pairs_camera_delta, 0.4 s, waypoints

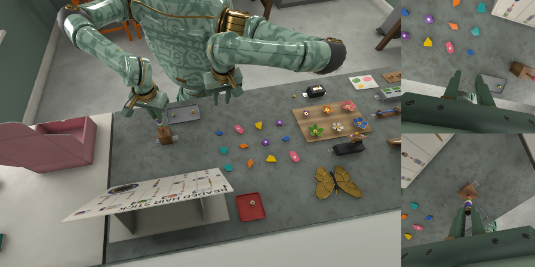R -155 -61 699, 6 48 88, -95 -23 19, 13. L 72 -114 687, 5 49 87, -98 19 -4, 30. Base. Camera 756, -5 -48 -87

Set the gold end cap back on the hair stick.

R: position x=+0 y=+0 z=+2 rotation rx=+2.9 ry=+26.3 rz=+47.5 grip=-6 | L: position x=+0 y=+0 z=+0 rotation rx=+0.0 ry=+0.1 rz=+0.0 | base forward=+0 left=+0 turn_left=+0.0
